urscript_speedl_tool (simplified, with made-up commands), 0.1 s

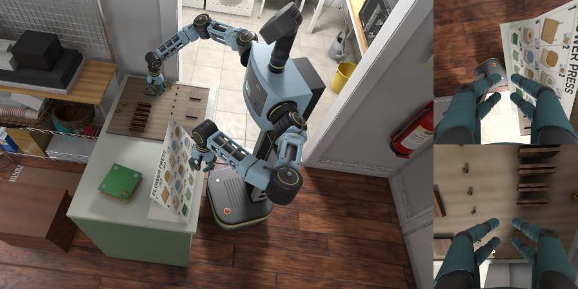R -229 1208 1155, 0 100 0, -99 0 13, 20, tips 19 -18 131, 19 18 131, -19 18 131, -19 -18 131. L 35 991 567, 1 100 0, -97 1 25, 15, tips 18 15 131, 19 -16 131, -19 -15 131, -19 16 131. Base. Camera 2142, 8 83 56, 100 -9 0

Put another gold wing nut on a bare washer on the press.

right: speedl(in_tool([-0.232, -0.083, 0.059, 0.00, 0.00, 0.00]), a=5)
right: rq_move(210)
right: set_thumb([0.000, 0.000, 0.000])
right: set_index([0.000, 0.000, 0.000])
right: set_middle([0.000, 0.000, 0.000])
right: set_ring([0.000, 0.000, 0.000])
left: speedl(in_tool([0.000, 0.000, 0.000, 0.00, 0.00, 0.00]), a=5)
left: rq_move(221)
left: set_thumb([0.000, 0.000, 0.000])
left: set_index([0.000, 0.000, 0.000])
left: set_middle([0.000, 0.000, 0.000])
left: set_ring([0.000, 0.000, 0.000])
set_base([0.000, 0.000, 0.00])
